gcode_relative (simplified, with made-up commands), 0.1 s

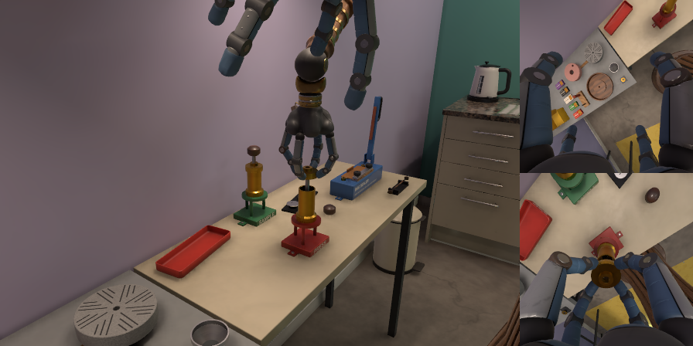R 548 -17 234, 1 0 -100, -100 3 -1, 49, tips 0 -34 178, 33 0 177, 0 34 177, -35 0 177. L 397 473 585, 43 -4 -90, -7 -100 1, 195, tips 0 110 179, 110 0 179, 0 -110 179, -110 0 179. Base. Camera 169 958 627, 44 -82 -36, -88 -47 -1

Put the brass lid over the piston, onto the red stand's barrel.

T1 G91 G1 X0.0 Y-0.1 Z-2.3 A0.0 B0.0 C0.0 S34.0
